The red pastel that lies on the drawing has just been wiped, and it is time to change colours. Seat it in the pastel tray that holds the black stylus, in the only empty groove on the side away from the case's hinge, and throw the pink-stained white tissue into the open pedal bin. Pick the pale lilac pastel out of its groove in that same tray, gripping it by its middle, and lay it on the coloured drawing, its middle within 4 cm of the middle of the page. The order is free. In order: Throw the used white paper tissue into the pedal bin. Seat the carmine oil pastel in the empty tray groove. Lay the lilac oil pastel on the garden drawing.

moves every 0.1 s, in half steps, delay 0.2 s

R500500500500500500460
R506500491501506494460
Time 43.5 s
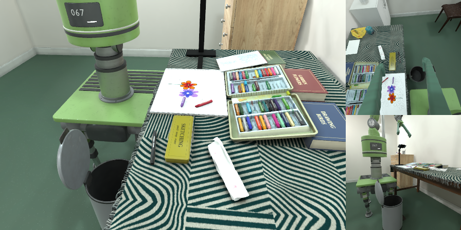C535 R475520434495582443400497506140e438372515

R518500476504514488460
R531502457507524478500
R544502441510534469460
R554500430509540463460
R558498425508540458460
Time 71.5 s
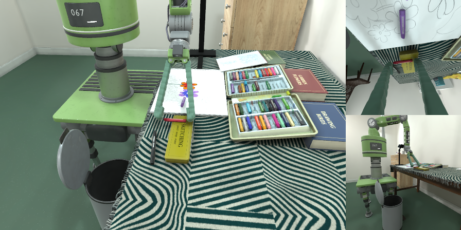C535 R498608407491571430599500487084e496454472

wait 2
R500492500
R500476500
R500466500
R500466500
R500478500
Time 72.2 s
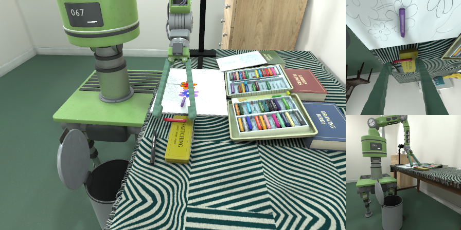C535 R498606407491571430599500487090e496452472

R500490500
hold
R500500500
hold
R500500500501492502460
R498500501503476505460
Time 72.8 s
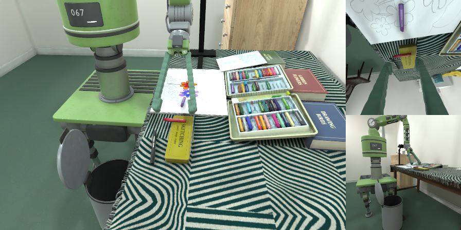C535 R498601407491571430599500487090e495447473

R496500501506462505460
R496500501508454504500
R496502501509450503500
R497502502512450499460
R497500502511452495460
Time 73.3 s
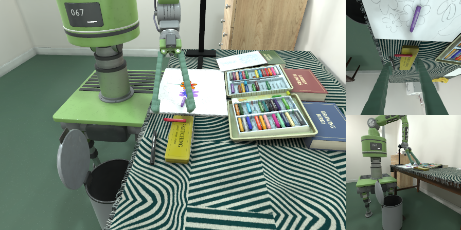C535 R498601407505574432599504512083e489444467

R495500503510452493460
R495502503509454492467
R495502503505454489500
R495500503504452488500
R495500503502452489500
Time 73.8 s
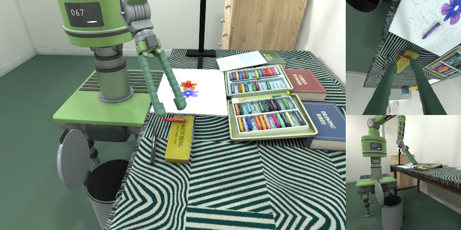C535 R496601408535578448584498554048e468440450

R495500503499450488500
R495500503495448489500
R494500502492448491500
R495500503490446492500
R496500505489452495500
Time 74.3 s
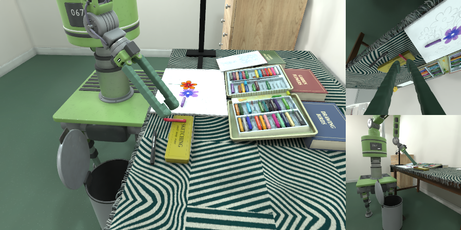C535 R495601409559574468555492583024e443444438

R495500503491462497500
R498500504493474500500
hold
hold
hold
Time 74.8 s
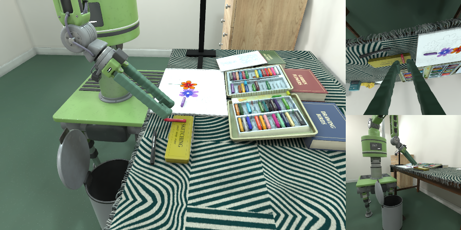C535 R494601410571569490514500599024e432449434

R500514500
R500530500
R500536500500502500500
R499534503
R501528502
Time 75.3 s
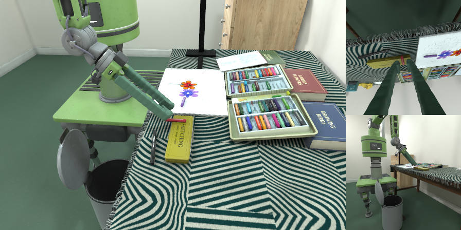C535 R494603410571570491513500599024e432452433

R500522500
R500512500
hold
R500500500
hold
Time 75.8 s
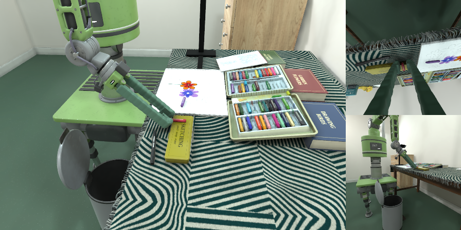C535 R494611410571569490514500599024e432458432

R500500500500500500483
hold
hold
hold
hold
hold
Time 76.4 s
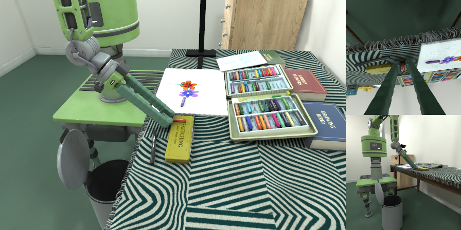C535 R494611410571569490514500599014e432458432

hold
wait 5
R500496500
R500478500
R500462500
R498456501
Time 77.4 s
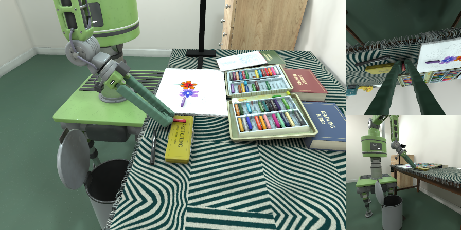C535 R494611410571569490514500599010e432458433

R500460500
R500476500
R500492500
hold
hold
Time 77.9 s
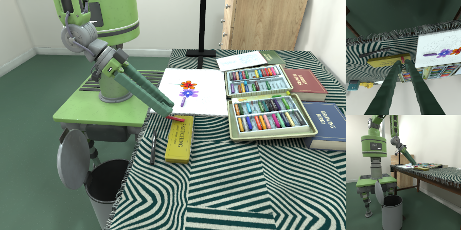C535 R494601410571570490514500599011e432448434

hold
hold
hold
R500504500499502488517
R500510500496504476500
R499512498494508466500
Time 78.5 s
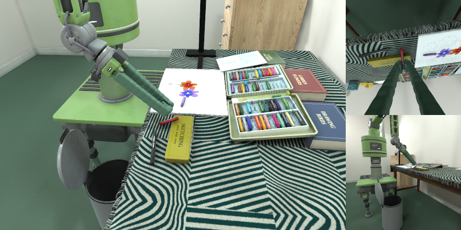C535 R494601410571569490514500599004e432449434

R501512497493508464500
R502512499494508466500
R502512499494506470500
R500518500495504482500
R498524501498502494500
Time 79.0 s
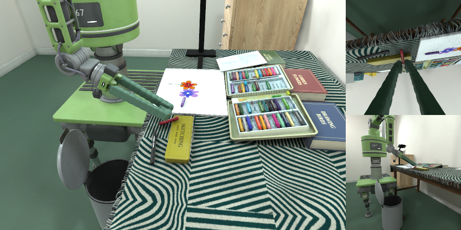C535 R494604410587546483520500598013e422469430

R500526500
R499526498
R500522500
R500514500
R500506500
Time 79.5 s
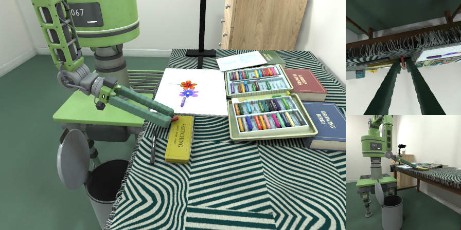C535 R494610410590539481521500598021e419482431

hold
hold
R500500500500500500485
hold
hold
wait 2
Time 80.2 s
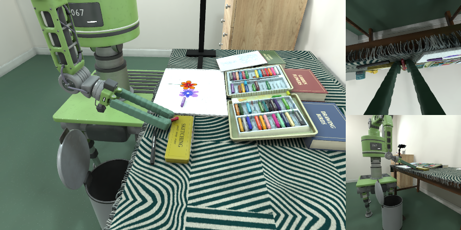C535 R494612409590539481521500598021e419484431

hold
hold
hold
hold
hold
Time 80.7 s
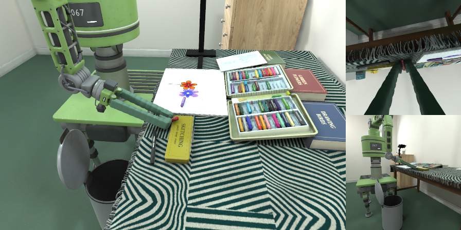C535 R494612410590539480521500598010e419484431

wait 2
R500488500
R500474500
R500462500
R500456500
R500462500
R501474502
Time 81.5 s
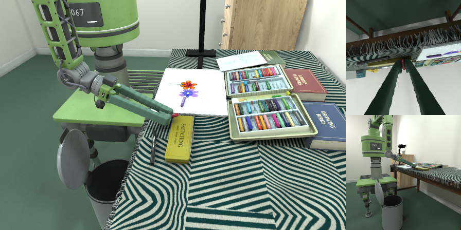C535 R494607410590539480522500598010e419478430

R501486502
hold
hold
hold
R515500512499492503500
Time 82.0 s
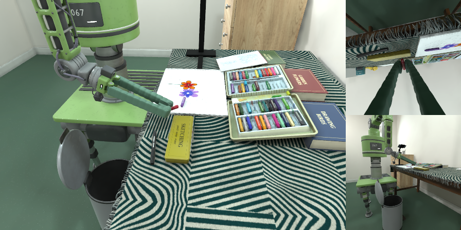C535 R494601410590539481521500598010e419472430

R533498528500482507500
R554498548501470512500
R568498565498458516500
R578498575495452518500
R583498579492448520500
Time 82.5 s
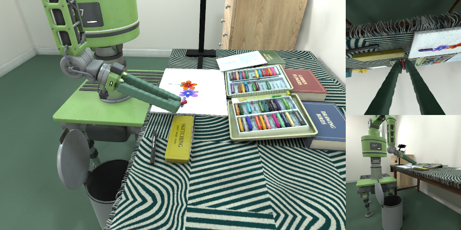C535 R503601418589545496504501600010e425469431

R583496576487448521500
R580496576485448520500
R579498574482450520500
R578498573479450519500
R578496573477452516500
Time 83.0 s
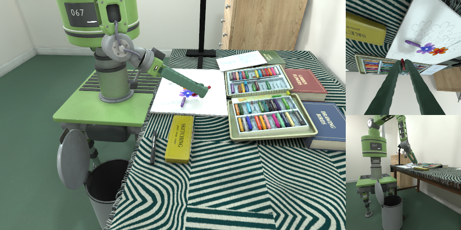C535 R525600438573562530456508590010e451457438

R578496573474452515500
R581496573471454515500
R581498573469454511500
R582496575468456507500
R582496575467456505500
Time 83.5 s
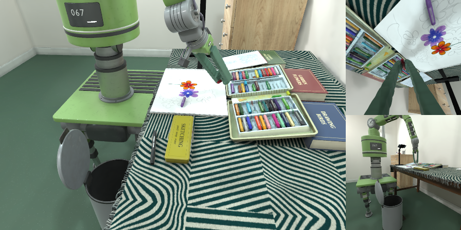C535 R547599458545580539420517557010e479447456

R585496575466458504500
R585496575467460501500
R580494569469464497500
R570496561472468495500
R552498545479478495500
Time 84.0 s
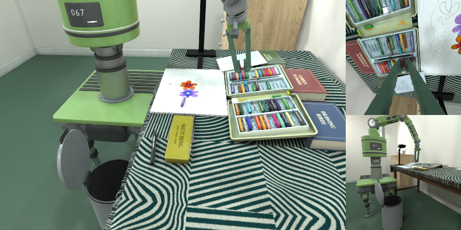C535 R570599479527593526404524514010e500442482

R533498528488486496500
R516498513
R505500504499498498500
hold
hold
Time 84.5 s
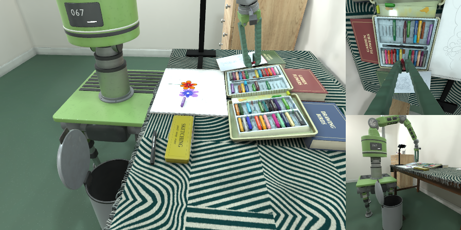C535 R581598487526595517404527495010e506442496

hold
hold
hold
R499502498
hold
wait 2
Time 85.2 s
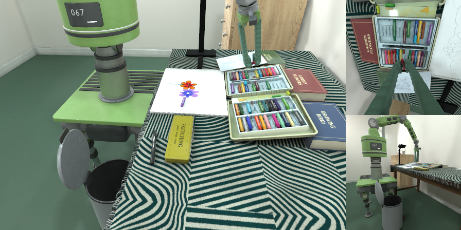C535 R581598487526595517404528495010e506442495

R498510501
R497522502
R498526504
R499524503
R498522501
R500518500
